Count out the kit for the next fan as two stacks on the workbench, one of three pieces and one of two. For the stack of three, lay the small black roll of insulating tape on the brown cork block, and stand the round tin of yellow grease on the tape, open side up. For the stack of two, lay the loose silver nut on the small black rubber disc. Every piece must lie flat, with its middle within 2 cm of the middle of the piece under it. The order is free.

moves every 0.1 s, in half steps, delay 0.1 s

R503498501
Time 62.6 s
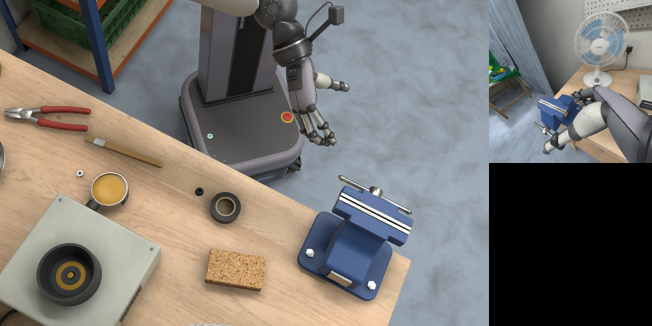C566 R558680358580558486472517406081t513490603i518589604m503590605r489590602e461657417

Rm500499500
Ri498500500m500484499r500491501
Ri496500500m500463488r500464495
R501500502i496500500m501453468r502447473
Ri497500500m502465463r502458456
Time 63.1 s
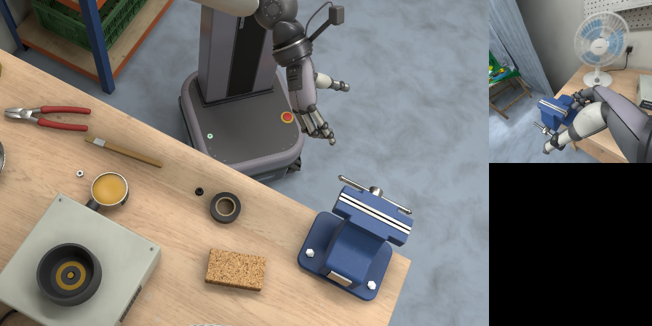C566 R558680358580558486472517406068t513490603i514589604m504551592r489552595e461657417

Rm501485474r502482464
Rr501497482
Rm500499495r500499494
Rt500501500m500500496r500500495
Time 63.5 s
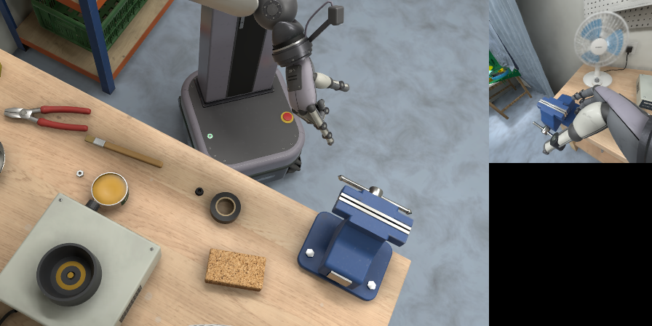C566 R558680358580558487472517406060t513489603i513589604m505536566r492533559e461657417

R489506501501502502500t500508501i500492501
R467516501504504507500t500511498i500489497
R437530500505508511500t500513492i500486490e463550516
R415540500508510516500t500513487i500488487e454570521
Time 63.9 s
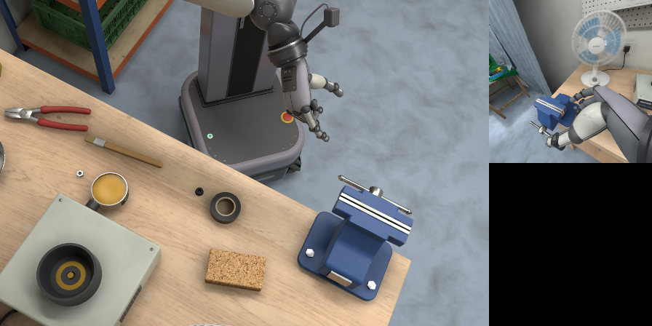C566 R553683358578561486469518406042t513501602i513575601m505537563r491534555e458661418

R399548499510512520500t500510489i500490491
R394550499511514521500t501511494i501490496
R393552500512514523500t501510498i501491499
R393552500513516525500t501505499i501494499
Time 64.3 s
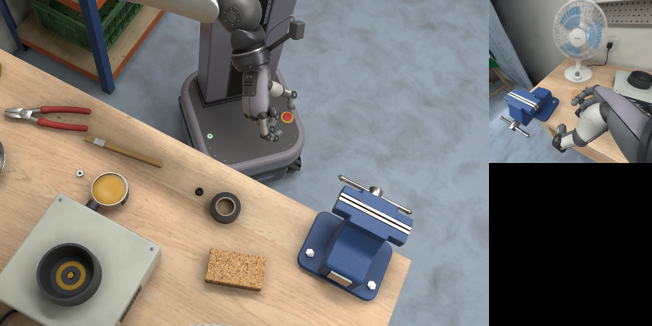C566 R534692358569570484460519410021t514515591i514562592m505537563r491534555e449675423

R391554501513516527500i501496500
R390554499513516527500i500498500
R392552498513518527500t500501500
R392552498514518529500t500504500e487554531
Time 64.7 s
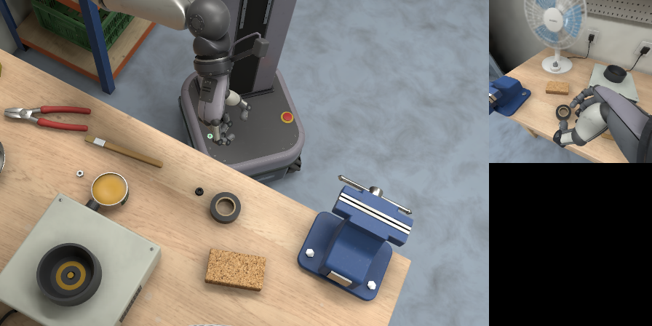C566 R514702357556581484449519416017t514517591i514558592m505537563r491534555e446688429

R392552498514518529500t499502499i500497499
R392554498514518529500t500505499i501493498m501500498r500500498
R392554498514518529500t500501500i500498500m501500500r500500501
R392552498514518529500i499502501r500500501
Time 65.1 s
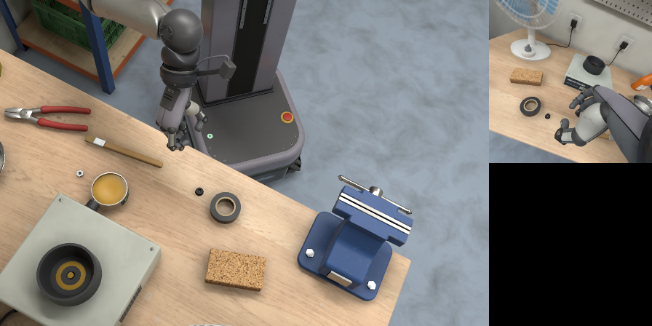C566 R494712357540591486437516424011t514522590i515554591m506536562r491534554e444696434

R392552498514518529500i499504501m500500501
R391554497512518528500
R391554497512516528500i500501500
R392554498513516525500
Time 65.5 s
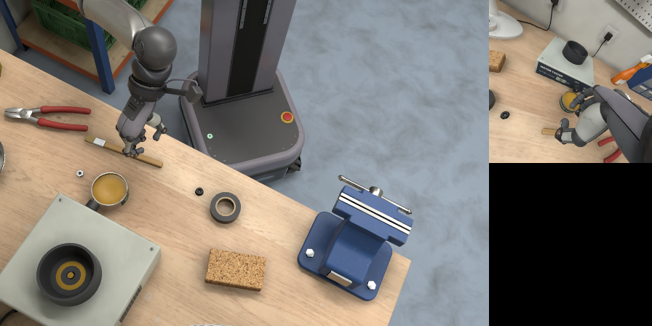C566 R473722357523597490427511432014t514521590i514558592m506536562r491534556e444701439

R392554498513516525500
R394556497512516523500
R401556498512514523500
R411558497510512520500
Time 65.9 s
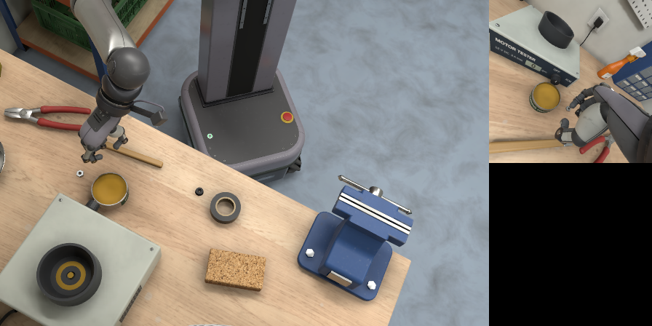C566 R454732356509600496420505440014t514521590i514558592m506536562r491534556e443703442

R430558499506510517500
R450554498504508513500
R470540499
R487522500
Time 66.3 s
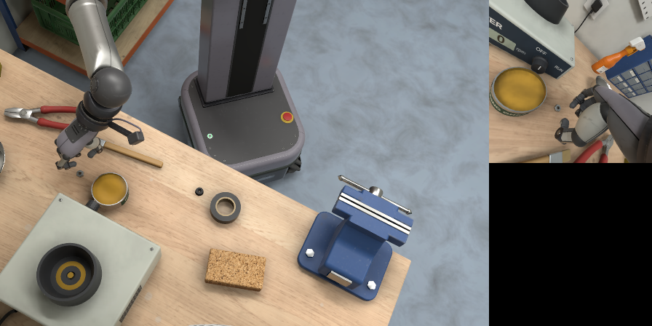C566 R443741356500600500417500444014t514521590i514558592m506536562r491534556e443703443

hold
hold
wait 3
R504496500
hold
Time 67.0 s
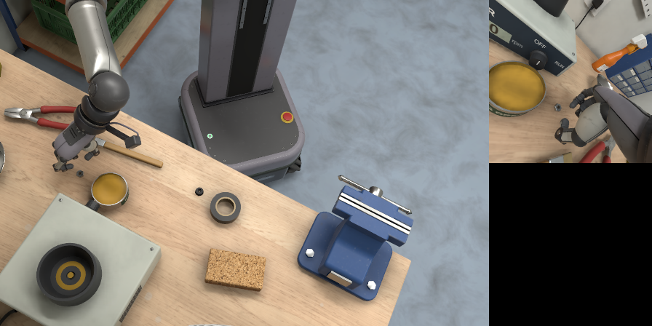C566 R442742356500600500417500444014t514521590i514558592m506536562r491534556e443703443

hold
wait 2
R503500496
R502504495
R502506490
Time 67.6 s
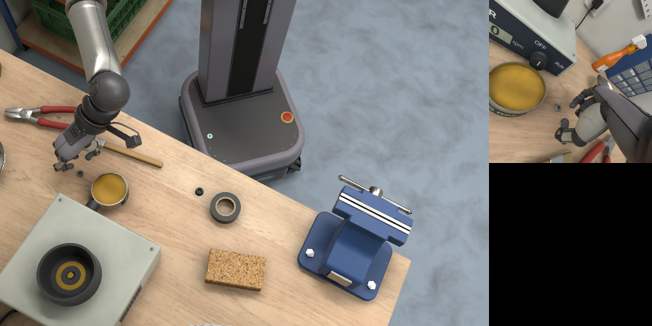C566 R443742356500600500417500444014t514521590i514558592m506536562r491534556e443703443

R500508491
R502506490
R502506490
R501506488
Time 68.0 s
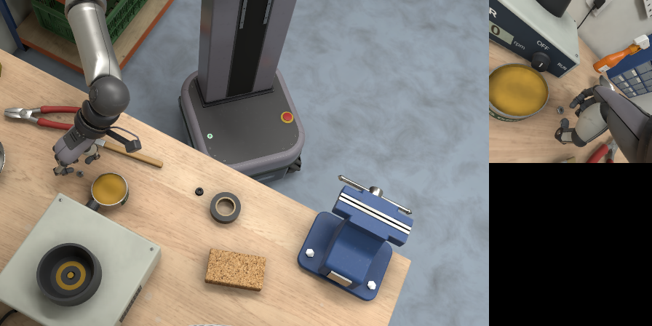C566 R443744354500600500417500444014t514521590i514558592m506536562r491534556e443701441

R499508489
R501510493
R501510497
R502512499500502500500
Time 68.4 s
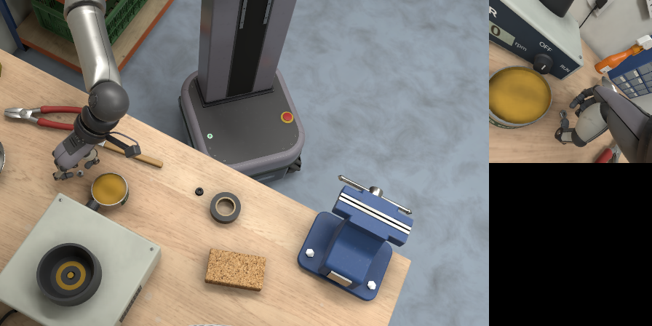C566 R442745352500600500417500444014t514521590i514558592m506536562r491534556e443700440

R502512499
R502514499
R503512501
R501512502
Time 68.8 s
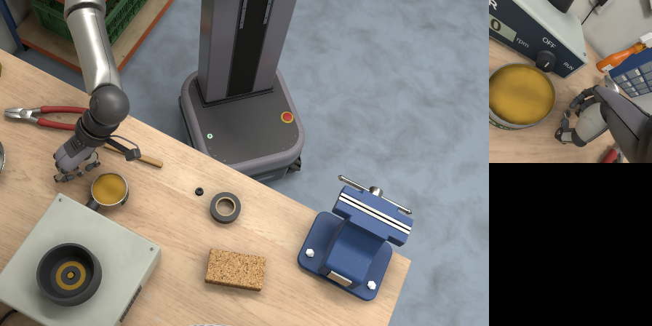C566 R442748352500600500416500445014t514521590i514558592m506536562r491534556e443700439

R503514501
R503498501
hold
hold
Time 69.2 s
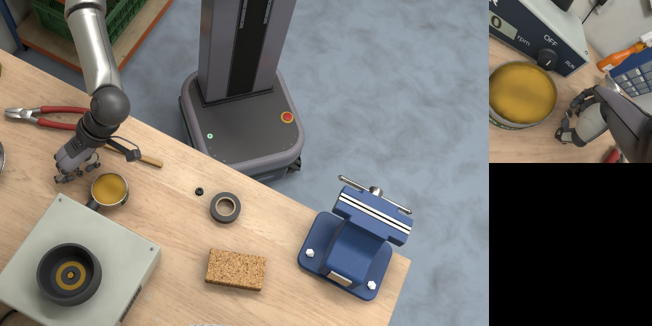C566 R442748352500600500416500445014t514521590i514558591m506536562r491534556e443700439

hold
Ri500500501
hold
Rt500501500i500499500
Rt500504499i500496499m500500498r500500498
Rt500505499m500500497
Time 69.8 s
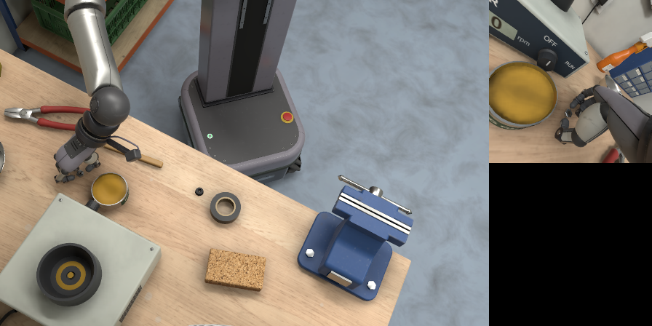C566 R442748352500600500416500445013t514521590i514557591m506536562r491534556e443700439

R501500502i500496499r500500497
Ri500498499m500500497
Rt500499501i500499501m500500503r500500502
Rt500502501i500497501
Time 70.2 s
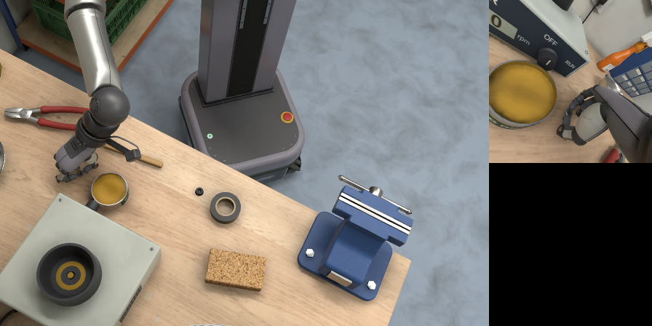C566 R442748352500600500416500445007t514526590i515553591m506536559r491534553e443700440

Rt500503501i500496501
Ri500496500
Rt500499500i500499500
Rt501501499i501498499m500500499r500500499
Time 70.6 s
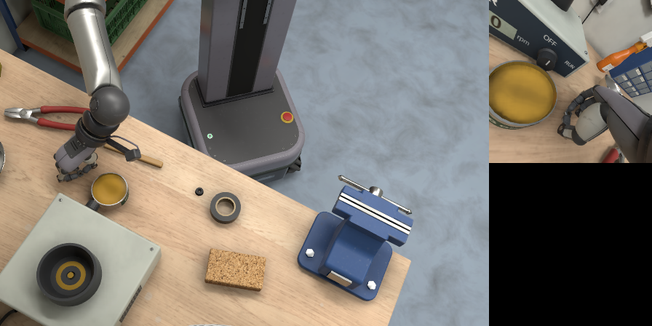C566 R442748352500600500416500445004t514527591i515551592m506536563r491534555e443700440

Rt501503498i501497498m500500497r500500497
hold
Rt500504499i500496499m500500497r500500498
Rm500500497r500500498
Rr500500498
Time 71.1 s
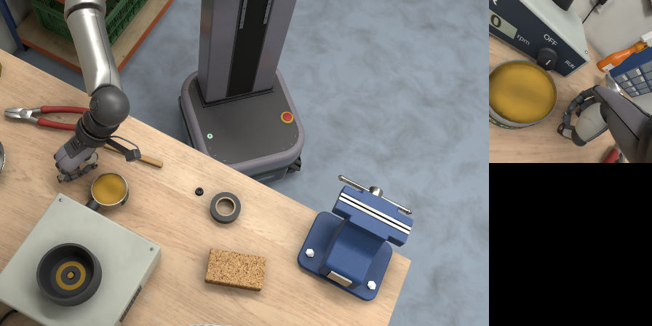C566 R442748352500600500416500445003t515527590i515550591m506536559r491534552e443700440

Rm500500497r500500498
hold
Rm500500498r500501498
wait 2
Rm500501499r500501499
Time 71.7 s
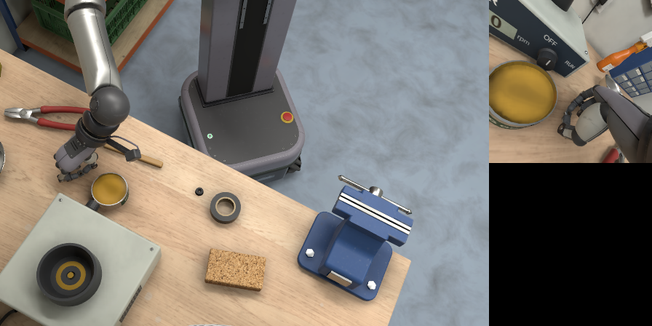C566 R442748352500600500416500445004t514527590i515550591m506537554r491536548e443700440

R501502502
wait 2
R503484501
R509464500
R523436497
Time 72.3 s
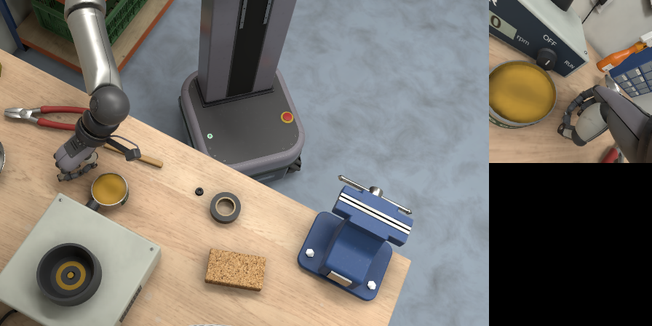C566 R443746353500600500416500445004t514527590i515550592m506537554r491536548e443700440

R545424495500502500500
R576432491
R604454488500504500500
R623476487
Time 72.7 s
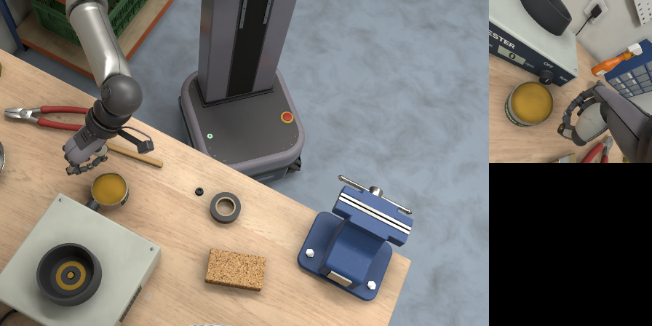C566 R454735351500600500416500446004t514527590i515550592m506537554r491536548e444695434

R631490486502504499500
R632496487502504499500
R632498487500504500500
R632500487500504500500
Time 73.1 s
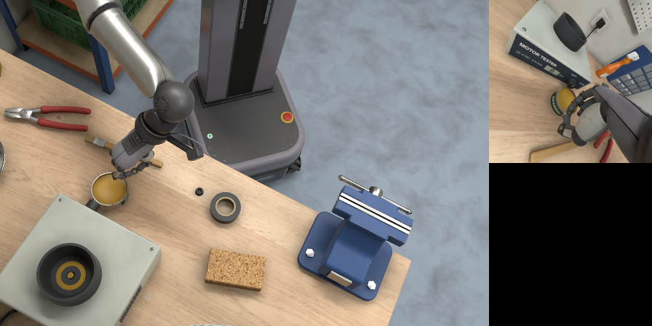C566 R476734349500600500414500448004t514527590i515550592m506537554r491536548e450681421

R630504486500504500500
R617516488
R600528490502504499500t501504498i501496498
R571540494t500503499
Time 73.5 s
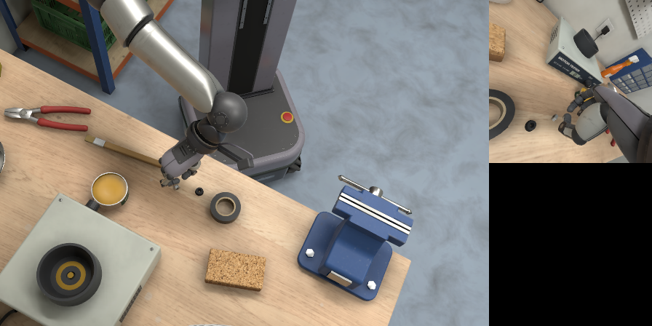C566 R497736346499600501413500450000t515530589i516546590m506537554r491536548e463671406

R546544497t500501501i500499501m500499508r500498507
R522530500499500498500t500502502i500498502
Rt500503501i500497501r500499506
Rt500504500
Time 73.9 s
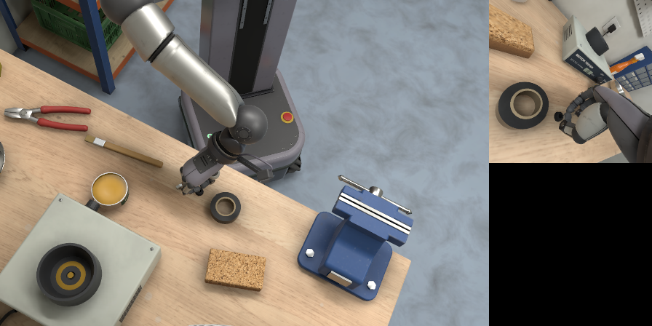C566 R503742346500600501413500451000t515533590i516544592m506536562r491534555e469671402

Rt500502500i500499500
R497498504t500502499i500498499r500500499
R487498509m500500498r500500498
R474498515i500497499m500500497r500500497
R462498523
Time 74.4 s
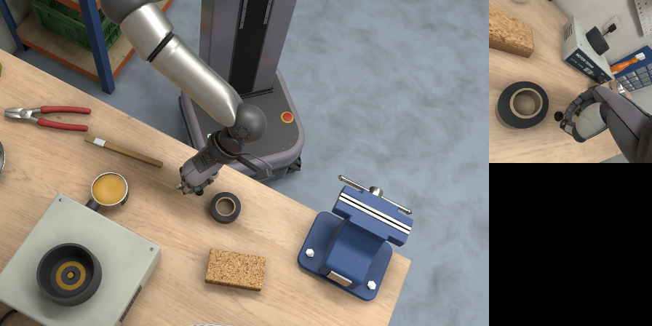C566 R502742346500600501413501451000t515534590i516544592m506536561r491534554e467671403

R455500527m500500498r500500498
R457504526t500502499m500500498r500501498
R463508521
R473514513
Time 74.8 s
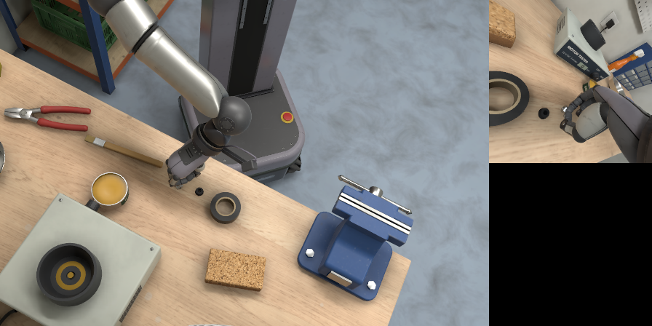C566 R494743351500600501413501451000t514534590i516543592m506537558r491535551e460674409

R483516506
R492516502
R500512496
R504506491
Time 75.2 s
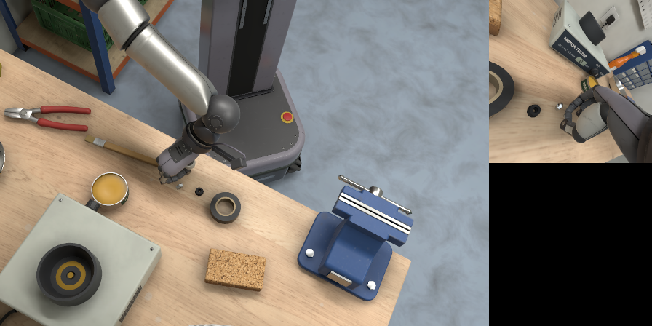C566 R491746352500600501413501451000t514534590i516543592m506536558r491535551e458676410

R506500490
R508498489
R507498487
R507498487
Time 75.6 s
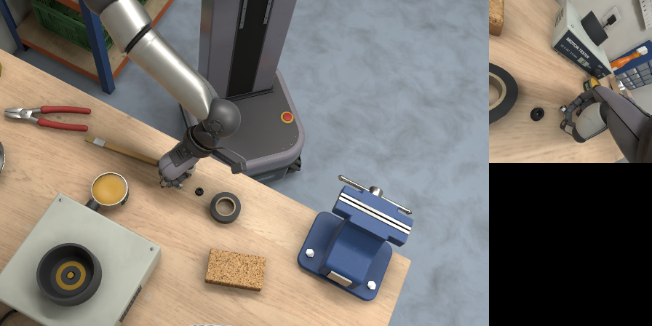C566 R492746350500600501413501451000t514534590i516543592m506536558r491535551e460675408

R507496487
R507492492500494500500
R504486496500486500500t500501499i500499499
R503484496498474501500t500497500i500504500m499500501r500499501
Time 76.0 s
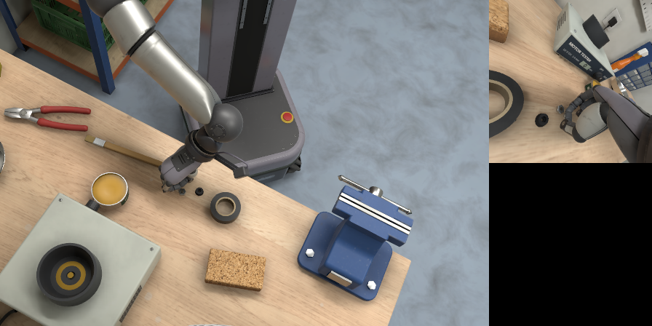C566 R493746347500600501414501449000t514534590i516543592m506536558r491535551e461674408

R501482497498466501500t500491500i499511500m499499503r500499503
R501484497498458501500t500488500i498514500m500499503r500499504
R504486498500456500500m500500503
R504490498500456500500m500501502r500500502
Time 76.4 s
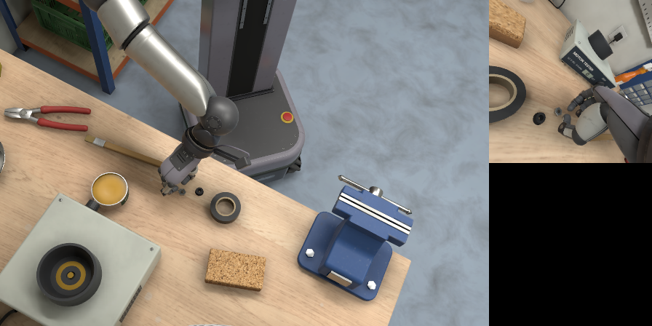C566 R493743347500600500426500432008t514524590i515555592m505536560r492534554e456676413

R502494499500462500500
hold
hold
R503498501
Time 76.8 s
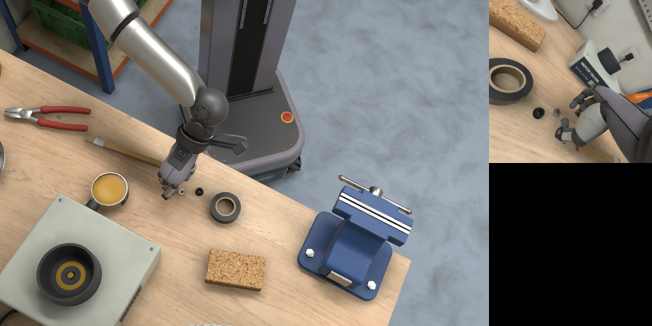C566 R493742346500600500441500419013t514521590i514558592m505536562r491534555e453678416

hold
hold
R503500501500498500500
R502502499500494500500
R504506498500492500500
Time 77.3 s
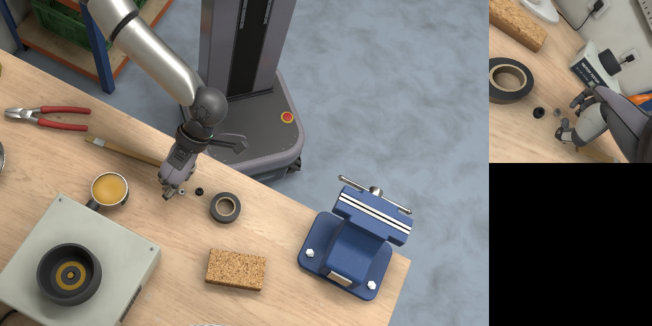C566 R493742346500600500442500418013t514521590i514558592m505536562r491534555e453678416

R503508496500490500500
R505508497500490500500
R504508496500490500500
R505508497500490500500
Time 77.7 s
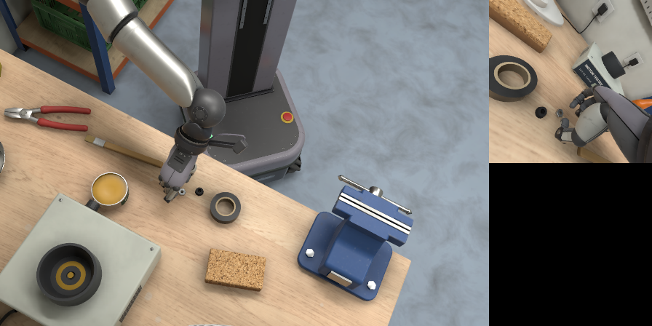C566 R494744346500600500447500415013t514521590i514558592m505536562r491534555e453679416

R503508496498490501500
R504508498498490501500
R502510499
R503512501
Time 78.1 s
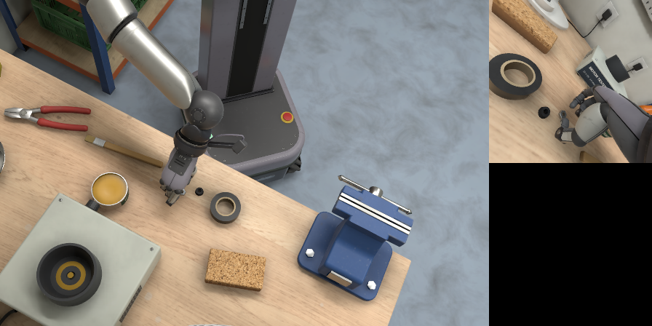C566 R494745345500600500452500412013t514521590i514558592m505536562r491534555e453679417

R503512501
R503512501
R502512499
R502514499
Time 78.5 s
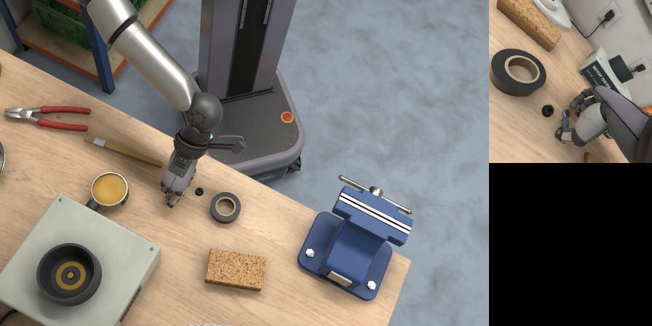C566 R494748345500600500453499412013t514521590i514558592m505536562r491534555e453679416

R501514502
R501498502
hold
hold
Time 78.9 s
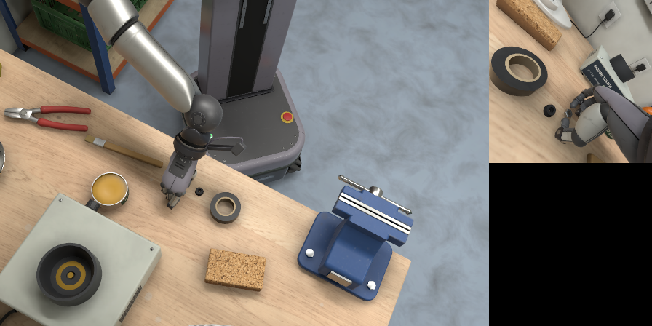C566 R494748345500600499453499412013t514521590i514558591m505536562r491534555e453679416

hold
Ri500501501
hold
Rt500501500i500499500
R503500501t500503499i500497499m500500499r500500499
Rt500504499i500496499m500500497r500500497
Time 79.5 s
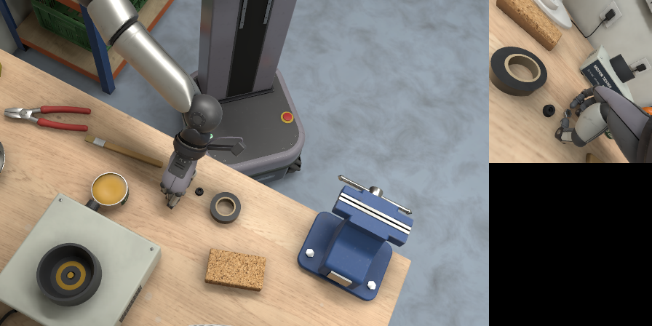C566 R494748345500600499453499412012t514522590i514557591m505537562r491534555e453679416

Rt500504499
Rm500500497r500500498
Rt500502500i500498500m500500497r500500498
Rt500498501i500500501m500500499r500500499
Rt500502501i500496501m500500505r500500503
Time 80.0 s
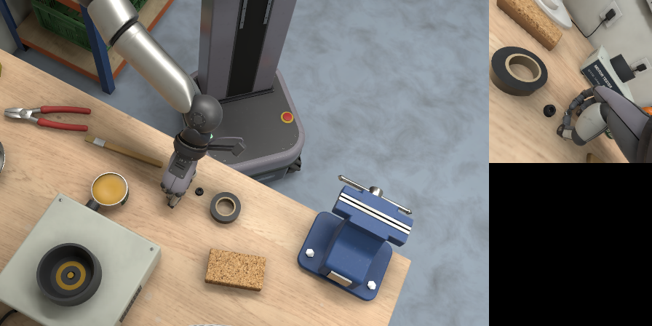C566 R494748345500600500453500412006t514526590i515553591m505537557r491534552e453679416

Rm500500505r500500504
Rt500503500i500496500
R501500502t500499500i500499500
Rt500501499i500498499m500500499r500500499
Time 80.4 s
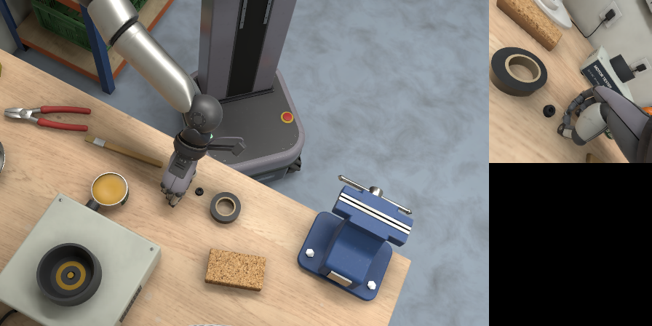C566 R494748345500600499453499412004t514527590i515551592m505536562r491534555e453679416

Rt501503498i501497498m500500497r500500497
Rt501504498i501496498
Rm500500497r500500498
Rt500503499m500500497r500500498
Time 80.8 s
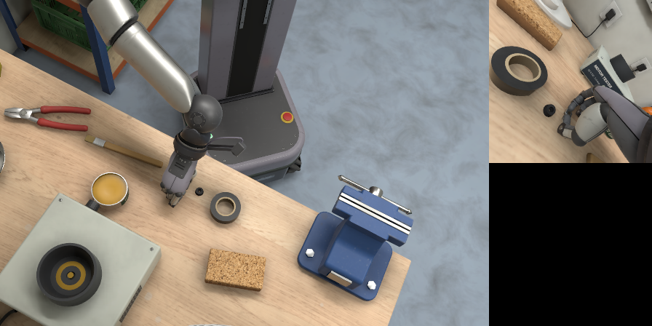C566 R494748345500600500453500412003t515527590i516550591m505536559r491534553e453679416

Ri500497499r500500498
Rm500500497r500500498
R503496501
R503488501m500501498r500501498
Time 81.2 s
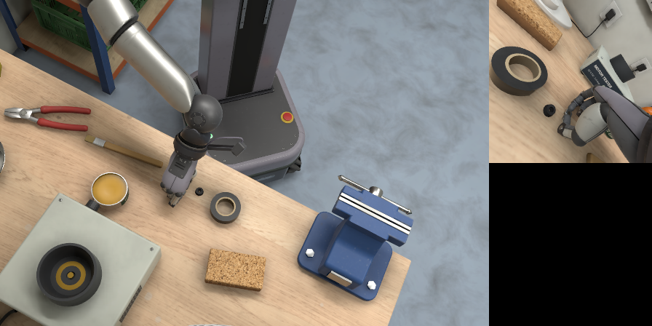C566 R494748345500600500453500412003t515527590i515550591m505536555r492534550e453679416

R505478502
R514472502
R526472503
R535482503502500499500
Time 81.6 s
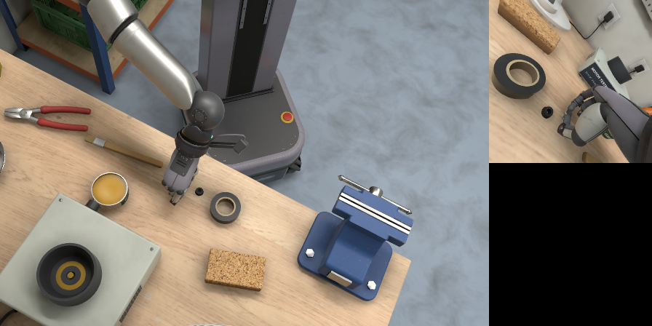C566 R496744345500600499453499412004t515527590i515550591m505537554r491535549e454678416

R538490505
R536496504
R530498505
R519500502
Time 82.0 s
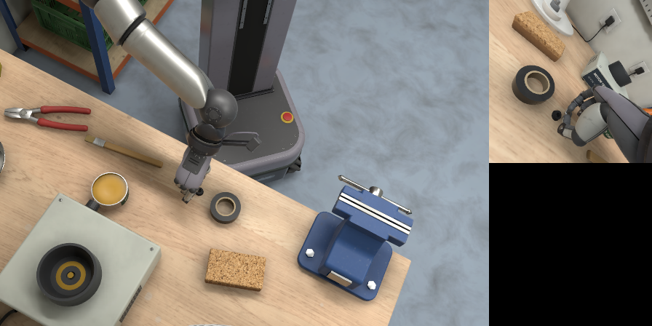C566 R502743346500600500453501412004t515527590i515550591m505537554r491535549e457675412

hold
hold
hold
R501506502
R501512502
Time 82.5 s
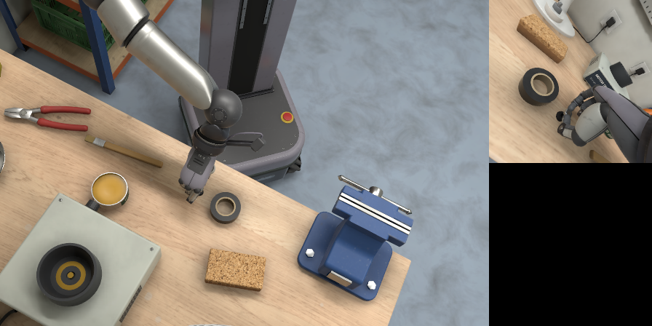C566 R503744345500600500453501412004t515527590i515550591m505537554r491535549e458675411

R501516502498500501500
R501512502
R501508502
hold
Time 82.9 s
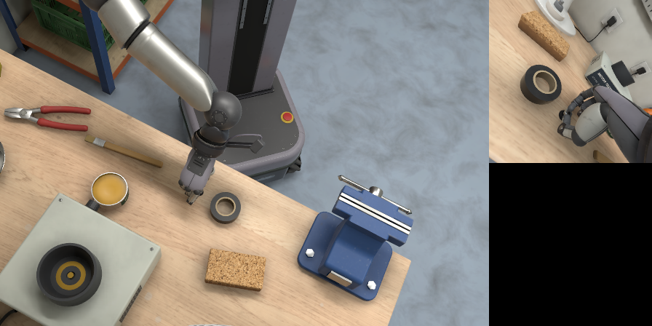C566 R503746346500600500453500412004t515527590i515550591m505537554r491535549e458675411

Rt500501500i500499500
Rt500499500i500501500
Rt500498500i500502500
Rt500496500i500504500
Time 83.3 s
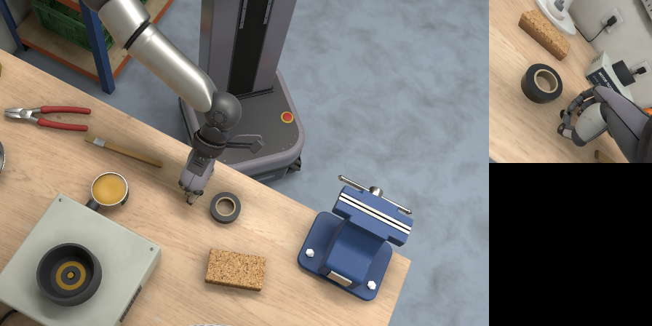C566 R503747346500600500453500412005t514526590i515551591m505537554r491535549e458675411

Rt500495501i500504500
Rt500497500i499504500m500500502r500500502
Rt500499500m500499505r500499504
Rm500499506r500499505
